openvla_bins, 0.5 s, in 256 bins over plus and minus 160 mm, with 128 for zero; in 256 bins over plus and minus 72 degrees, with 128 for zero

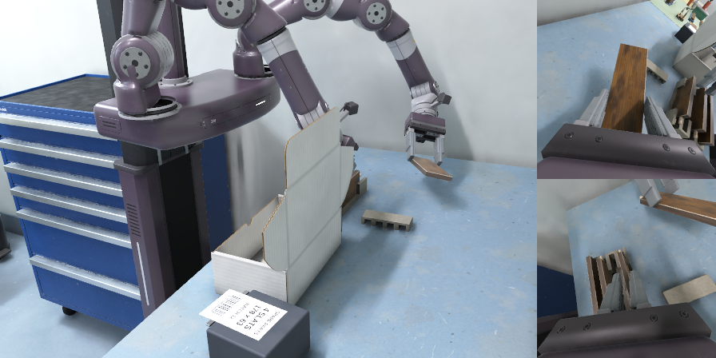R 187 -31 1217, 42 44 79, 78 27 -57, 16. L 401 -55 1298, -15 85 -50, -98 -20 -5, 62. Base. Camera 571, -5 -92 -40

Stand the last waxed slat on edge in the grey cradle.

174 82 116 172 194 167 95 69 97 119 112 42 141 131 128 128 128
